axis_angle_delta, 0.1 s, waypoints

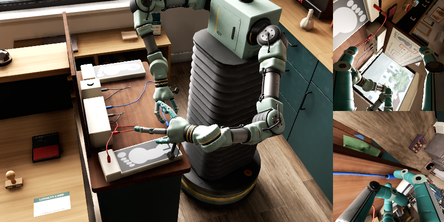R 459 100 19, 14 57 -81, 20 79 59, 33, tips 0 28 102, 20 11 147, -20 11 146. L 631 285 230, 44 -85 -28, 86 30 42, 142, tips 0 82 147, 71 -41 147, -71 -41 147. Base. Camera 1048 1058 1122, -38 -62 -68, -87 50 3

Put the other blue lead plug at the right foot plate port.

right position: 0.0 0.0 -0.9; rotation: -0.07 -0.50 0.86 0.6; gripper: 3.4; thumb: 0.0 0.0 0.0; index: 0.0 0.0 0.0; middle: 0.0 0.0 0.0
left position: 0.0 0.0 0.0; rotation: 0.79 -0.61 0.02 0.2
base: 0.0 0.0 0.0
